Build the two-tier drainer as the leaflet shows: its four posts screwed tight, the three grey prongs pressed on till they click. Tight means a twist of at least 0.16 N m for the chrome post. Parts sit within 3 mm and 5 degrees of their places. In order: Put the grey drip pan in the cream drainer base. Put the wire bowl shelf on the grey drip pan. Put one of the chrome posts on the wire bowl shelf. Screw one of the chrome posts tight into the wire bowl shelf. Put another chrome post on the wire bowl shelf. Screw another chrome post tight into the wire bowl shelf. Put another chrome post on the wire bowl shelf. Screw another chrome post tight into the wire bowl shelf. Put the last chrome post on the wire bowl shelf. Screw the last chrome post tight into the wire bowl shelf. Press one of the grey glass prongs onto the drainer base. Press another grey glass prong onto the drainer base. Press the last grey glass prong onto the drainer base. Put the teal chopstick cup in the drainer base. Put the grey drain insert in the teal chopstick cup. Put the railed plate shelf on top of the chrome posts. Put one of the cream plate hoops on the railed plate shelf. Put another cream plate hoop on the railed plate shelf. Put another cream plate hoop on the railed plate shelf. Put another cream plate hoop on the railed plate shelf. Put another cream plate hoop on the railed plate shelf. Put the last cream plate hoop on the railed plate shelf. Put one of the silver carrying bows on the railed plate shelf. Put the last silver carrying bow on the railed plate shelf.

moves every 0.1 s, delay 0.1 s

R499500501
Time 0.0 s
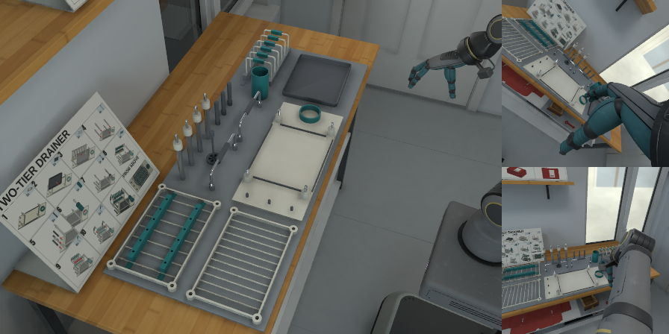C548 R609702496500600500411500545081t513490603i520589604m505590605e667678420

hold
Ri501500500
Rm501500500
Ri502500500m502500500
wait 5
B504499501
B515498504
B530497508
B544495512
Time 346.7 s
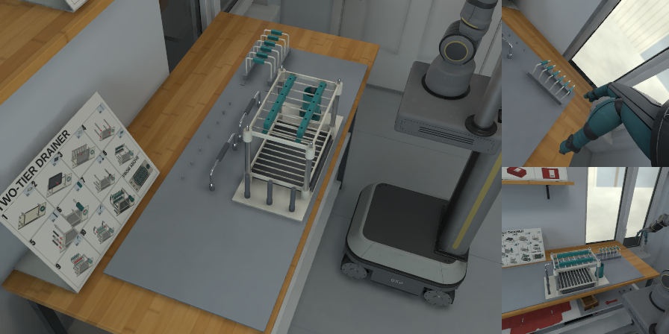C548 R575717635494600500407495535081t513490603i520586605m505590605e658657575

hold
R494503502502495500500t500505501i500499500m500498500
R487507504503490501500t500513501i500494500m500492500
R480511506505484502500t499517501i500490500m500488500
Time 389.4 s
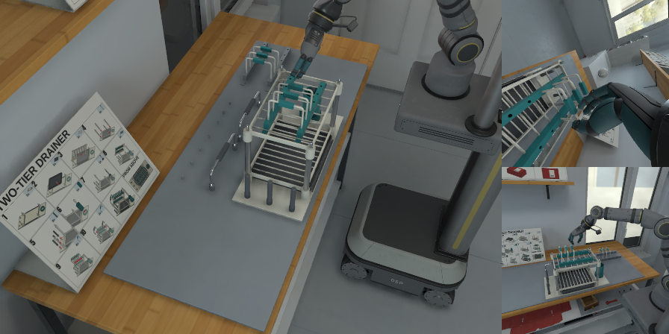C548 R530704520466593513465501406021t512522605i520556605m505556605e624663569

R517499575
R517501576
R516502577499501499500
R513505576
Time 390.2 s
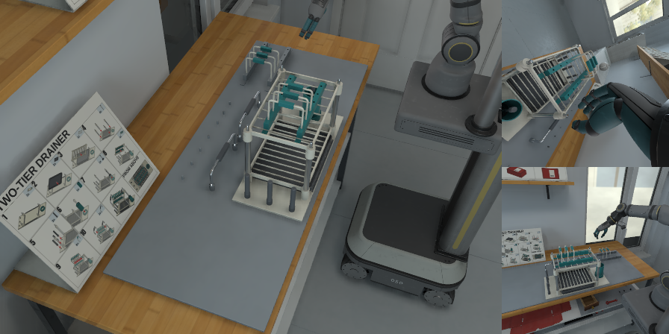C548 R538705562467594512464500407022t512522605i520556605m505556605e637659578

R486528570
R483532569
R481533568e465518523
R481534568
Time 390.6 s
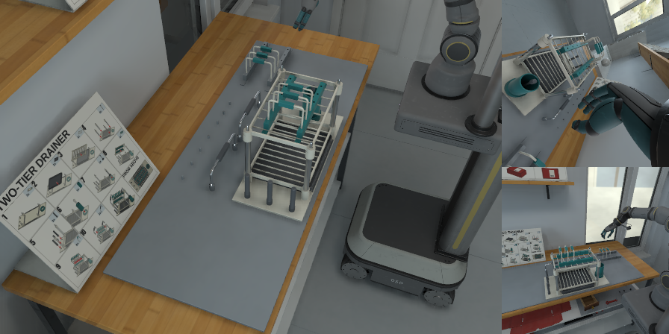C548 R534713585468594512465500407022t512522605i520556605m505556605e630661583

R480533568
R480534567501501500500
R479536564
R475541556
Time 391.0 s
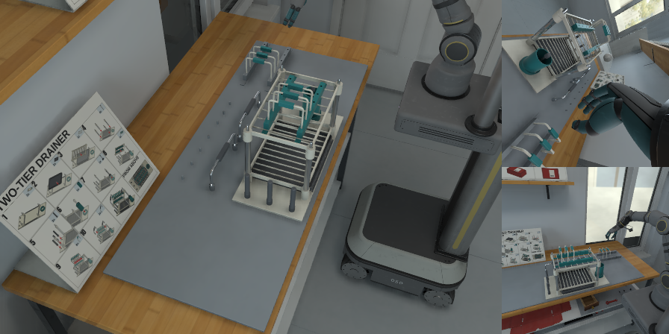C548 R528723605468594512464500407022t512522605i520556605m505556605e619669592

R472545547
R469549535
R468550525
R473548516
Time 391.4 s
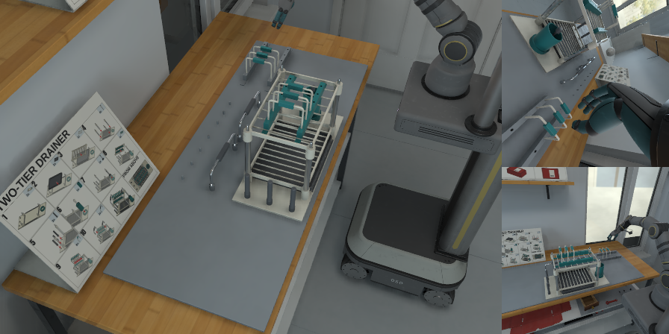C548 R520736621469594512464500407022t512522605i520556605m505556605e608682601

R480543509
R488536505
R494528502
R497518501
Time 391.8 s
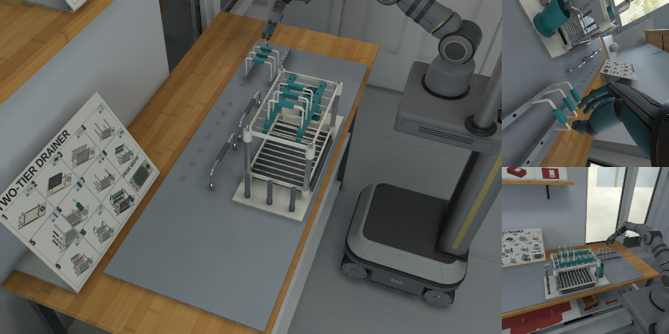C548 R513750625469594513464501407022t512522605i520556605m505556605e601696605

R499510500
hold
hold
hold
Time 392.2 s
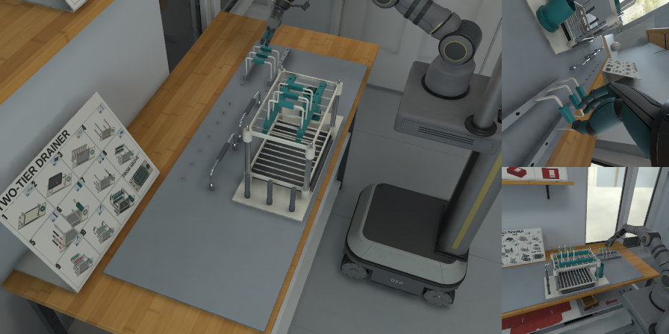C548 R512754625468594513464500407022t512522605i520556605m505556605e601698606

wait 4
R501499500
hold
hold
hold
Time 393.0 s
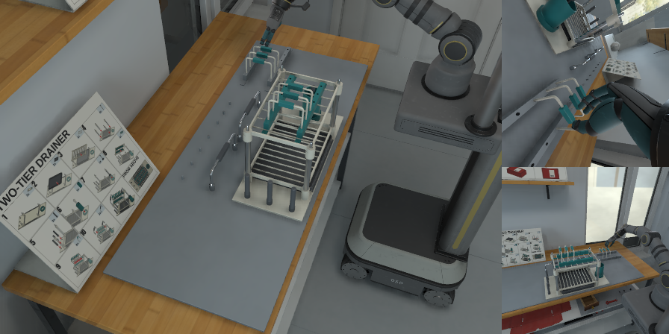C548 R512754625468594513464501407022t512522605i520556605m505556605e601697606

R501509499
R501517499499500500500
R501523499
R501522500
R501515500
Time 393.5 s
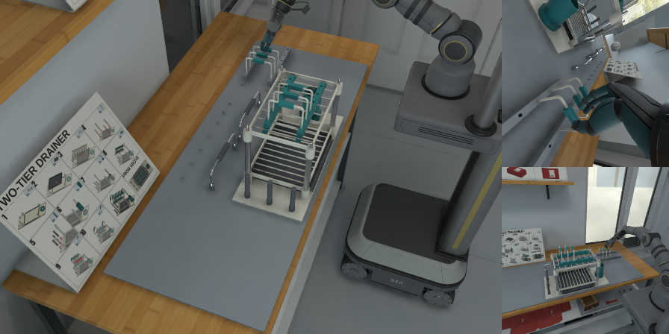C548 R512758624468594512464500407022t512522605i520556605m505556605e600698606

R501508500
hold
Rt501504500i500497500m500497500
R500501500t501506500i500495500m501495500
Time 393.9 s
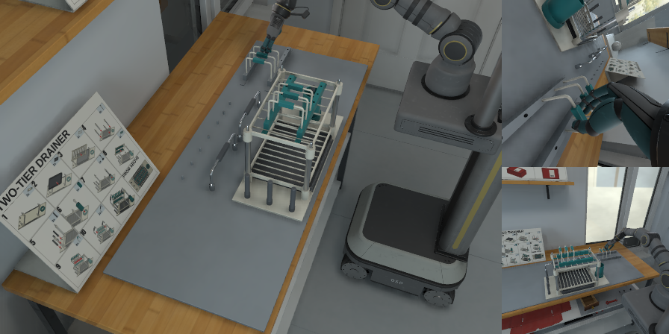C548 R513762625468594512464500407021t512522605i520556605m505556605e600699607

Ri500495500
Rt500505500i500494500m500495500
Rt500505500i500494500m500495500
Rt500500499i500494500m500495500
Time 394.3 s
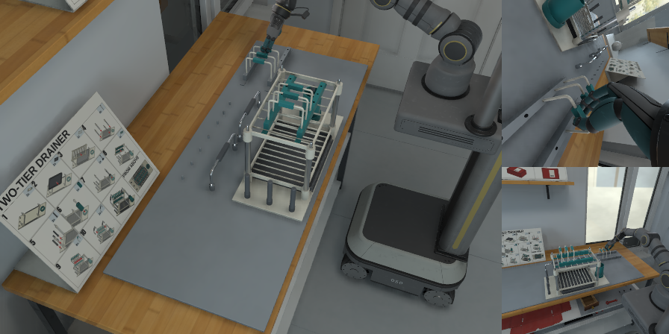C548 R513762624468594512464500407011t513528605i520551606m506551605e600699607

Rt500505498i499498499m500499499
Rt501510497i499498498m499498498
Rt501514496i499497498m499497498
hold
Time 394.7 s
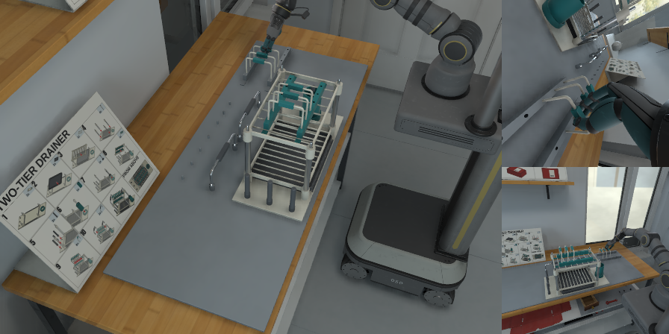C548 R513762624468594512464500407009t513528604i520549606m505549605e600699607

Ri499494498m500495498
hold
hold
R500486500
R501473500
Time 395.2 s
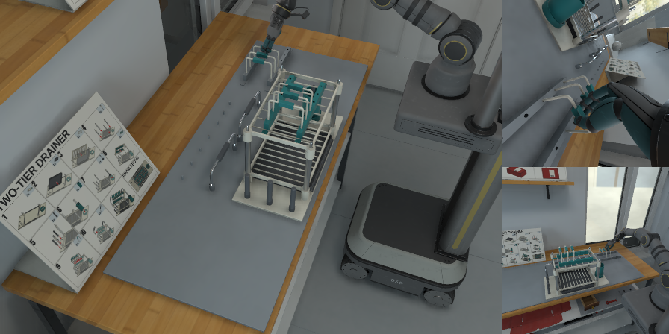C548 R513762624468594512464500407008t513529604i520549605m505550605e600699607

R504459499
R509452497
R518446493
R526441488
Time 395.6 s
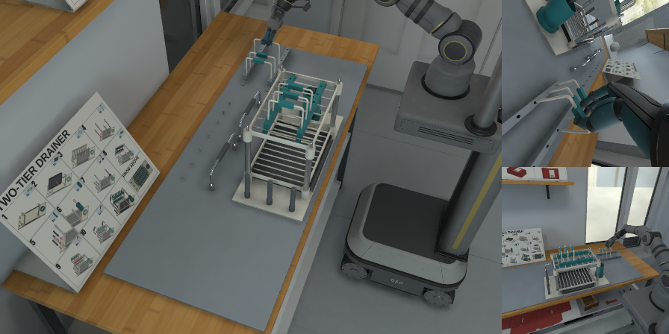C548 R513755624468594512464500407008t513529604i520549605m505550605e602695606

R531441481
R532443473
R530449462
R526454452
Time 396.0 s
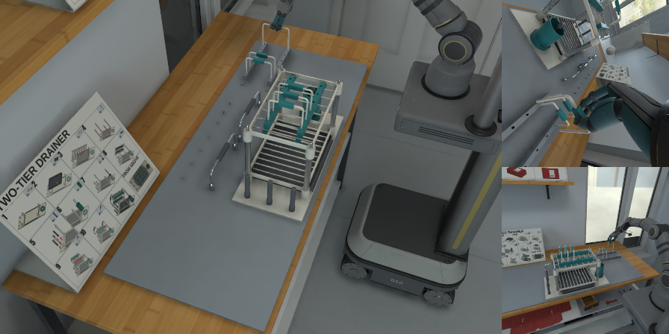C548 R521735620468594512463500407008t513529604i520549605m505550605e610680601

R523459444
R521462439
R520464437
R520465436
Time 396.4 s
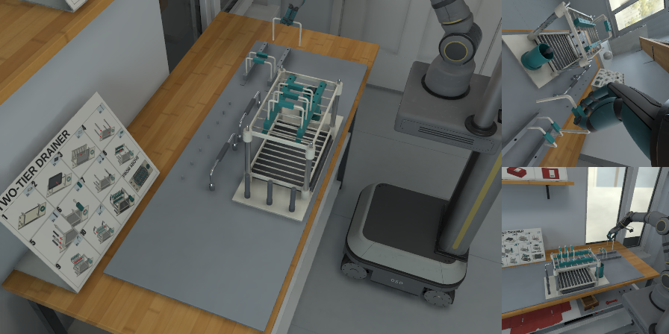C548 R528724607468594512463500407008t513529604i520549605m505550605e621668592

R520465436
R520465436
R518467435
R516469434
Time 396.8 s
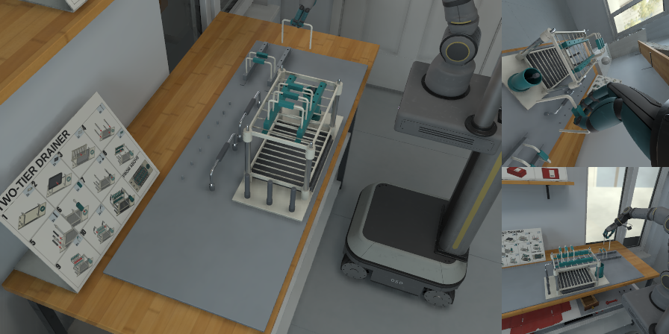C548 R535712585468594512463500407008t513529604i520549605m505550605e631661583

R511474433
R505479432
R499486430
R493491429
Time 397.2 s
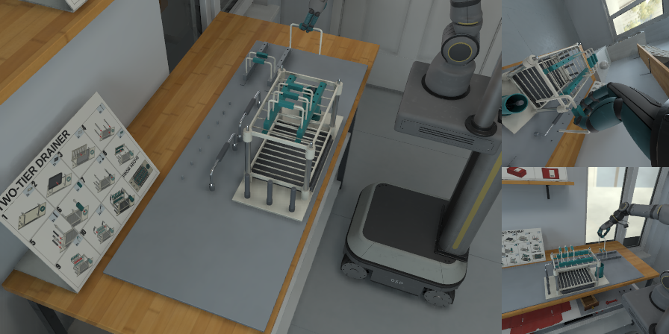C548 R538704567468594512464500407008t513529604i520549605m505550605e638658577

R489495428
R486497427
R485499429
R486500432
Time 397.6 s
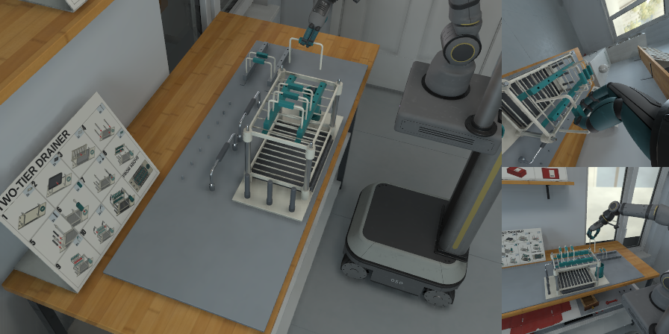C548 R536701543469594512464500407008t513529604i520549605m505550605e635659575

R488502442
R491505454
R494509470
R497513484
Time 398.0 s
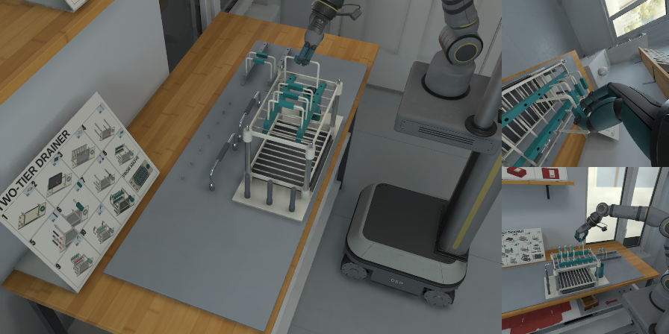C548 R532702524469594512464500407008t513529604i520549605m505550605e627662571

R499511493
hold
hold
hold
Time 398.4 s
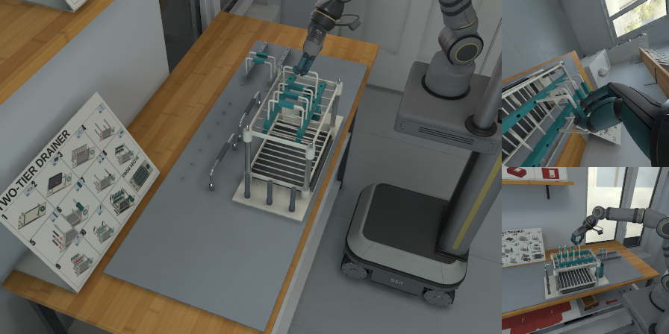C548 R531705520468594512464500407008t513529604i520549605m505550605e625663570

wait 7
R499500502
hold
hold
R500499502
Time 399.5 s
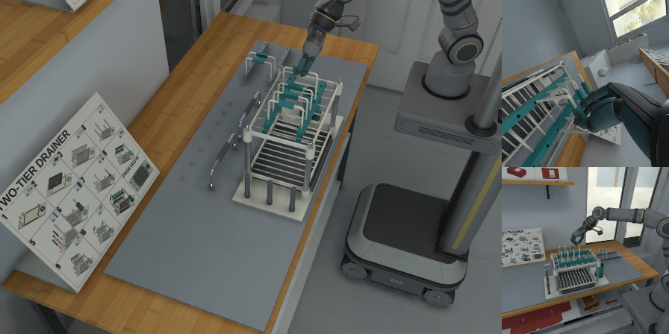C548 R531706520468594512464500407008t513529604i520549605m505550605e625663570

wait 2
R500501502499500501500
R500502503498499502500
R500504503t501510497m500494497
R500505503498499502500
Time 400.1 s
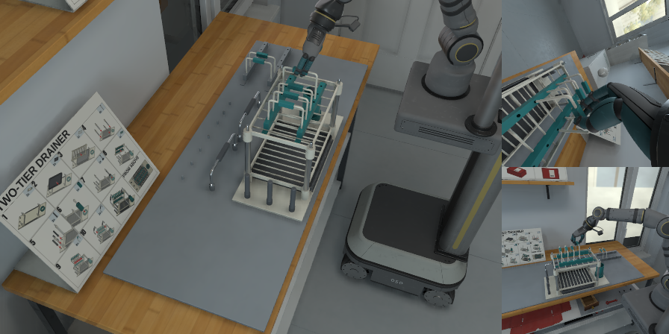C548 R531706520468594511464499407008t513529604i520549605m505550605e625663570

R500506502
R500507502499500501500
R500506502
hold
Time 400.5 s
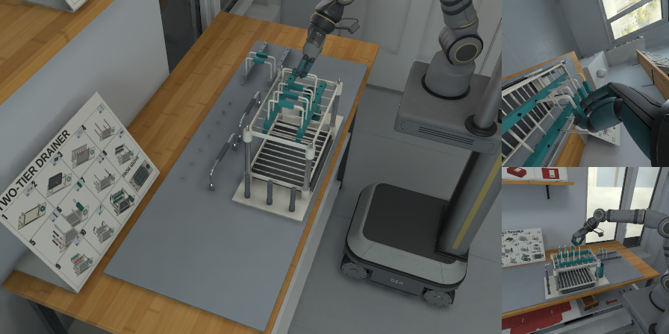C548 R531708520466594510465497406008t513529604i520549605m506549605e626662571

hold
R500500501
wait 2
R500504501
R500508501
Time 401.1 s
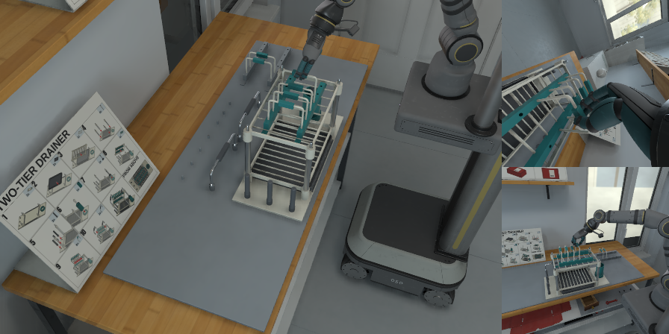C548 R531709520466594510465497407008t513529604i520549605m506549605e626662571

R501512502
R501512503t501508498i499496499m499496499
R501509503t500503499i500499499m500499499
R501505503t500499500i500501500m500501500
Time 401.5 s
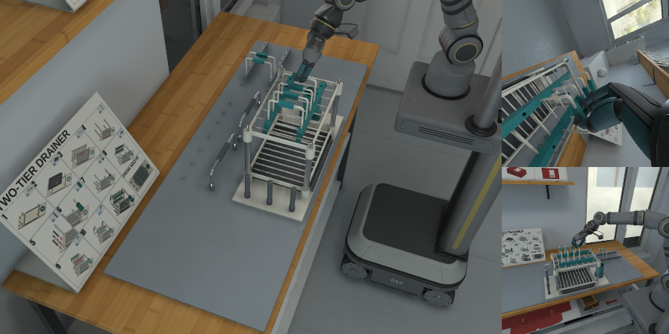C548 R531711520466594510465497407008t513529604i520549605m506549605e626662571

Rt500499500i500501500m500501500
Rt500498500i500502500m500502500
Rt500498500i500503500m500503500
Rt500497500i500503500m500503500
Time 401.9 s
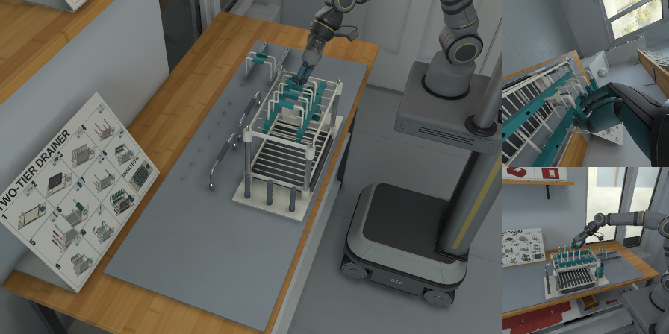C548 R531713521466594510465497407012t513527605i520551605m506551605e626662571

hold
hold
Ri500501500m500501500
hold
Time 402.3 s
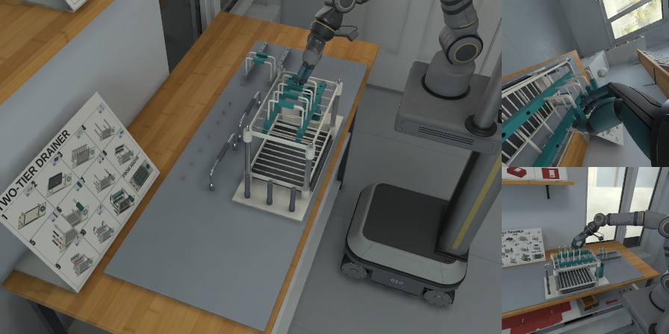C548 R531713521466594510465497407017t513524605i520554605m506554605e626662571

R500497501t500498500i500502500m500502500
R500486502i500502500
R501474506
R504469518
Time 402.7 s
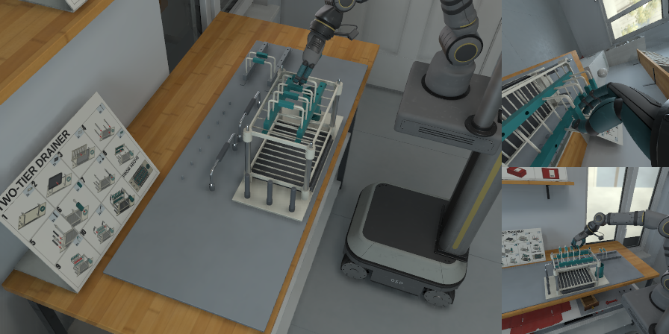C548 R531711521466594510464497407021t513523605i520556605m506556605e627662571

R506472534
R510482551501500499500
R512491563
R514497570
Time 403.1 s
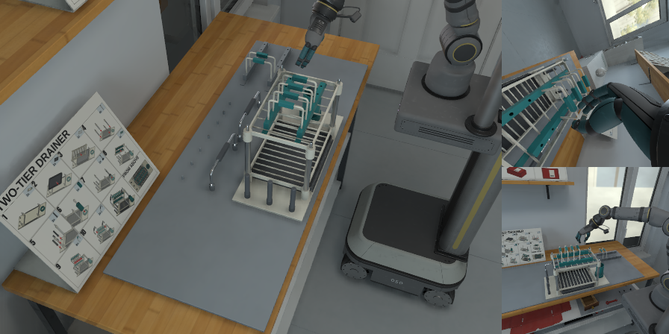C548 R533704531466594510465497407021t513522605i520556605m506556605e630661573

R514499574501501499500
R512502575501501499500
R509505574
R503511572501500499500
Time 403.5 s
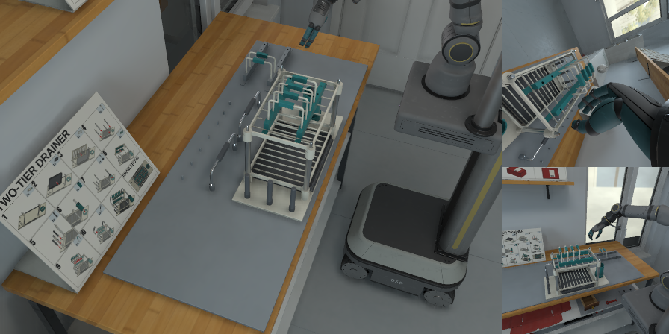C548 R537704552467594511464498407021t513522605i520556605m506556605e637659576

R497516570501500499500
R490523567
R484528566e473510516
R479533564
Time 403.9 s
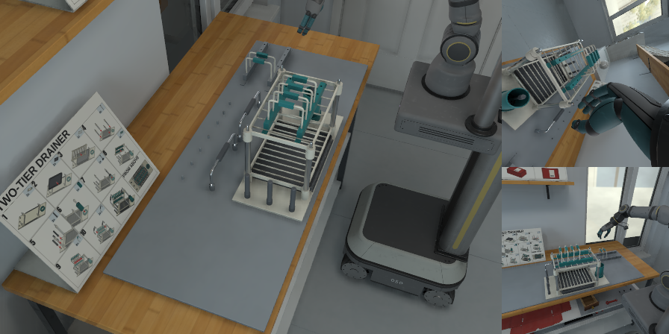C548 R537708571467594511464499407021t513522605i520556605m506556605e636659579

R476535563
R475536562
R474537562
R474538561
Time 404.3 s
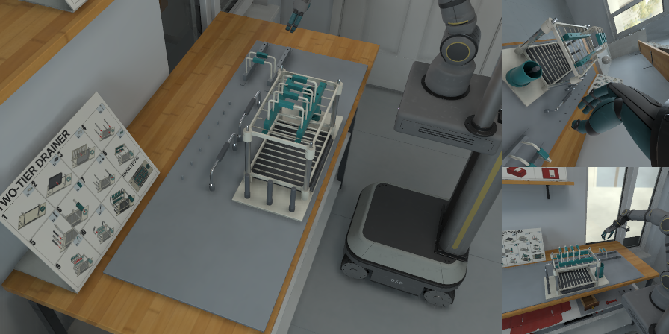C548 R529719592468594512464499407021t513522605i520556605m506556605e625664586

R473539558
R470543551
R467547543
R466550531
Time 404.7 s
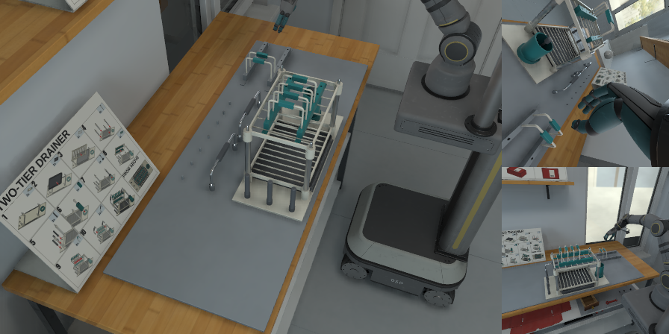C548 R520731609468594512464499407021t513522605i520556605m506556605e614674595

R468550522
R474546514
R481541508
R489534504
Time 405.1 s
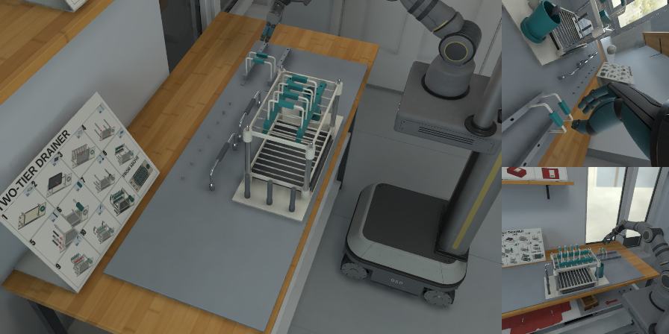C548 R511746616468594512464499407021t513522605i520556605m506556605e603689601

R494528502
R498518501
hold
hold
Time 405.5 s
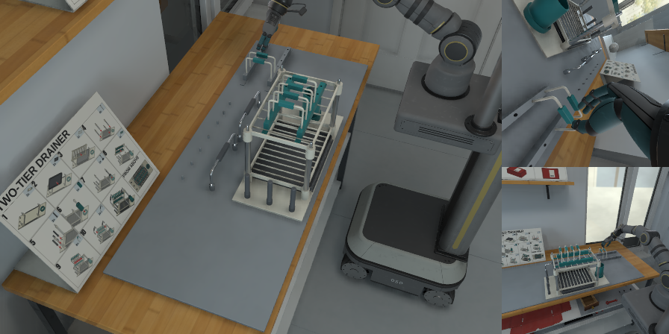C548 R509754616468594512464499407021t513522605i520556605m506556605e600695603

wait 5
R501500500
hold
hold
hold
R500508500500501499500
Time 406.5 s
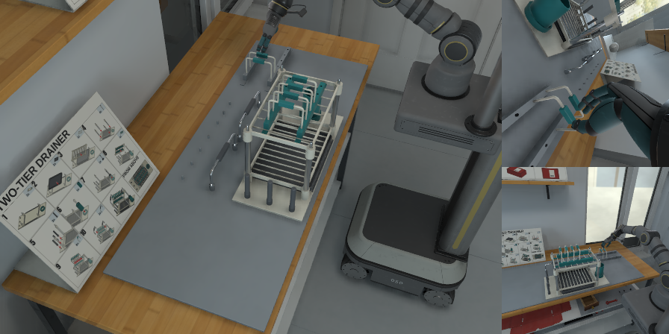C548 R509755616468594512464499407021t513522605i520556605m506556605e600695603

R501516500501501499500
R501521500
R501521500
R501514500
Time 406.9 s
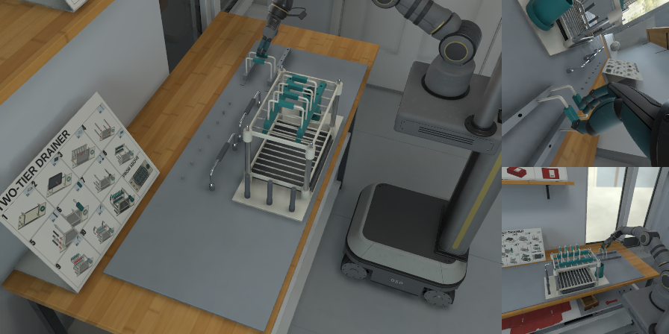C548 R509758616468594513463500407021t513522605i520556605m506556605e600696603

hold
hold
Rt500504500i500497500m500497500
Rt500506500i500495500m500495500
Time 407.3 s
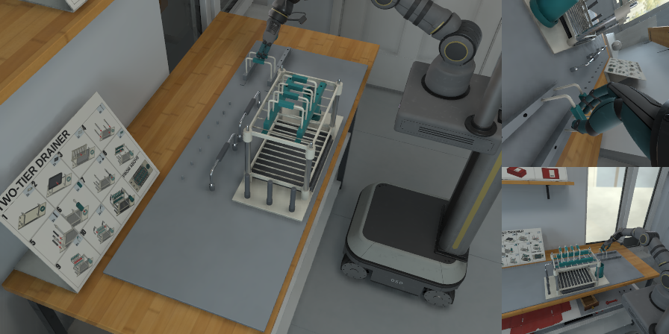C548 R509761616468594513463500407021t513522605i520556605m506556605e599697603

R500500500t500506500i500495500m500495500
Rt500506500i500494500m500495500
Rt500505500i500494500m500495500
Rt500500499i500494500m499500500
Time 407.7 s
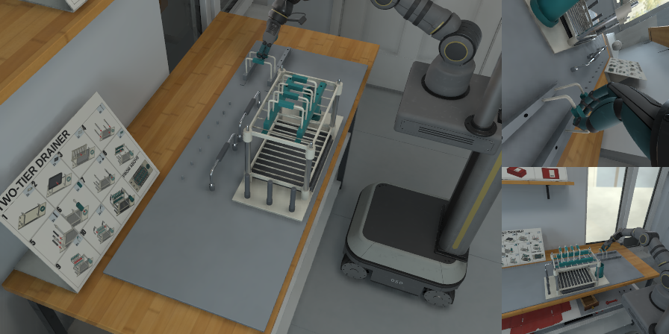C548 R509762616468594513463501407010t513528605i520551606m506551605e599697603

Rt500505498i499498499m499498499
Rt501510497i499497498m499497498
Rt501515496i499496498m500495498
Rt501513496i499495498
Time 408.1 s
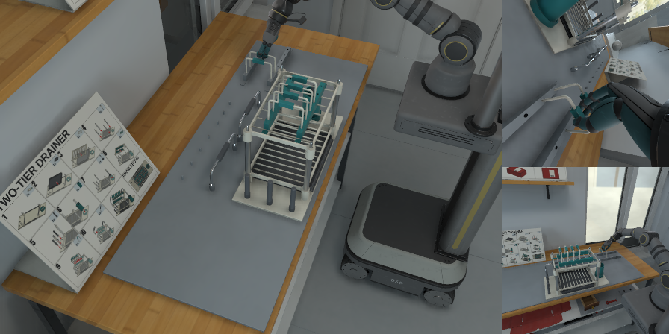C548 R509762616468594513463501407009t513528605i520549606m505549605e599697603

hold
Rm500494497
hold
hold
R500487500
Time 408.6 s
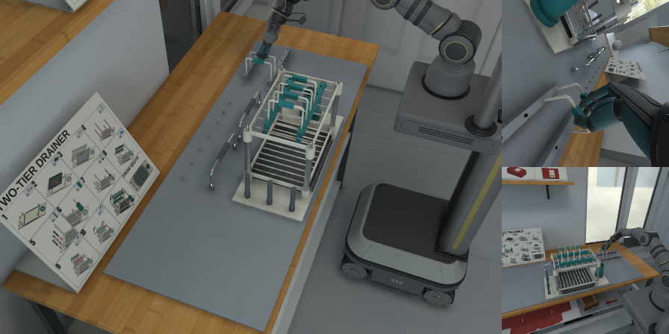C548 R509762616468594513463501407008t513529605i520549606m506549605e599697603

R501474500
R503461499
R508453497
R517447493
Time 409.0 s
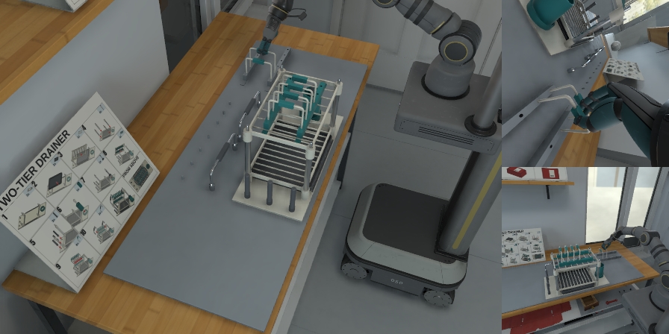C548 R509758616468594513463501407008t513529605i520549606m506549605e600695603

R525443489
R531441482
R533443475
R532448466
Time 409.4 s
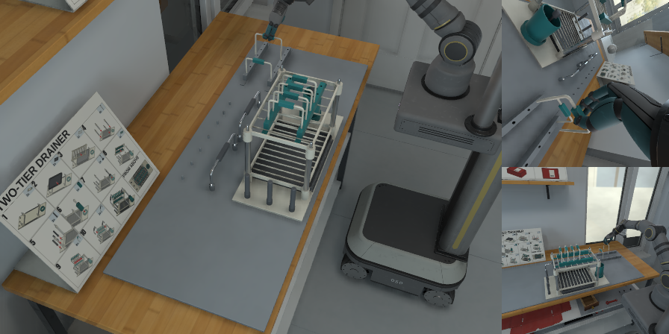C548 R515740613468594513463501407008t513529605i520549606m506549605e607683600

R530453458
R528457450
R526459445
R525461443
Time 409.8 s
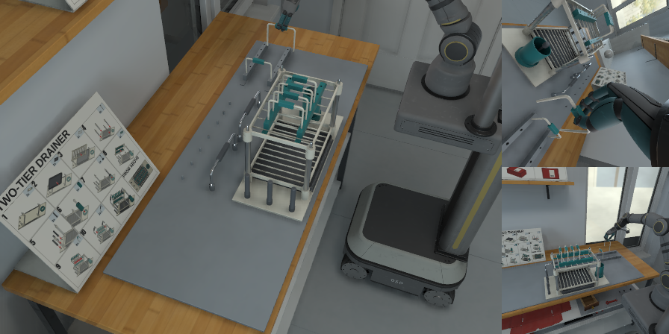C548 R523727604468594513463501407008t513529605i520549606m506549605e618670592

R525462441
R525463441
R524464441
R521466440
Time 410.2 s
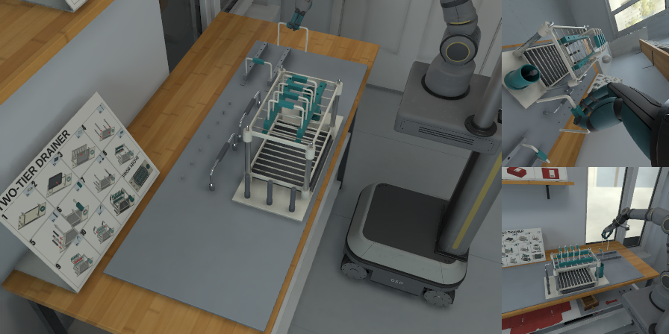C548 R532714584468594513463501407007t513529605i520549606m506549605e629662584

R517470439
R511476436
R505482434
R499489432
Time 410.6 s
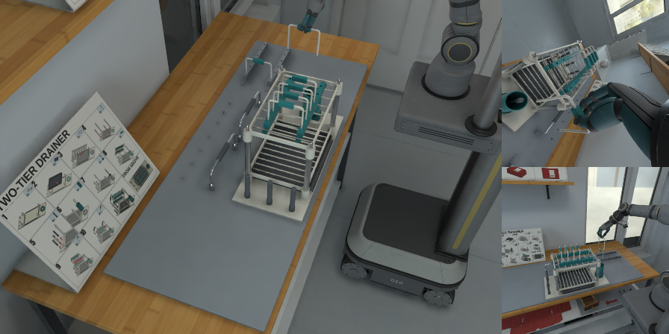C548 R537705568468594513463501407007t513529605i520549606m506549605e637659578

R494494430
R491497431
R489499434499499500500
R490502444
